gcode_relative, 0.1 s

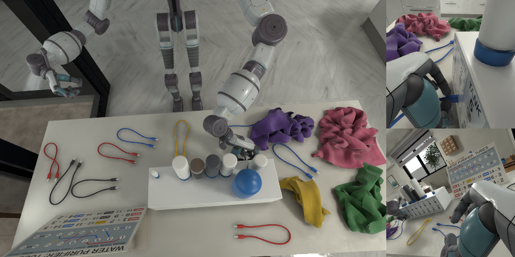R 477 -470 184, 7 90 -43, 98 1 17, 12, tips 24 35 133, 26 81 135, 8 54 93. L 857 296 36, 54 8 -84, 16 -99 1, 0, tips 19 -49 132, 26 -79 135, 9 -56 79. Base. Camera 1107 90 970, -43 -2 -90, 5 100 -5

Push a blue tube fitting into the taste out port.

T2 G91 G1 X-5.6 Y1.5 Z6.8 A0.5 B-0.8 C-1.5 S0.0
T2 M100 (thumb) 0.5 1.4 0.2
T2 M100 (index) 0.1 -0.9 0.0
